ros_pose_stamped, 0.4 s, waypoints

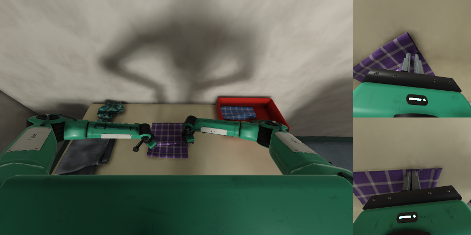R 469 -70 26, -15 5 -99, -97 -20 14, 2. L 442 176 28, -1 0 -100, 70 72 -1, 10. Base. Head 0 54. Camera 129 1 816, 58 0 -82, 0 -100 0
right_pose: {position: {x: 0.4694, y: -0.0698, z: 0.0264}, orientation: {x: 0.770, y: -0.633, z: -0.074, w: 0.027}}
right_gripper: {position: 0.0024}
left_pose: {position: {x: 0.4419, y: 0.1763, z: 0.0282}, orientation: {x: -0.376, y: -0.927, z: 0.004, w: 0.003}}
left_gripper: {position: 0.0102}
base: {forward: 0.0000, left: 0.0000, turn_left: 0.000}
head: {pan: 0.001, tilt: 0.951}

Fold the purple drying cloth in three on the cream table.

right_pose: {position: {x: 0.4728, y: -0.0694, z: 0.0266}, orientation: {x: 0.766, y: -0.640, z: -0.058, w: 0.013}}
right_gripper: {position: 0.0224}
left_pose: {position: {x: 0.4439, y: 0.1785, z: 0.0273}, orientation: {x: -0.375, y: -0.927, z: 0.000, w: 0.005}}
left_gripper: {position: 0.0232}
base: {forward: 0.0000, left: 0.0001, turn_left: 0.000}
head: {pan: -0.002, tilt: 0.952}
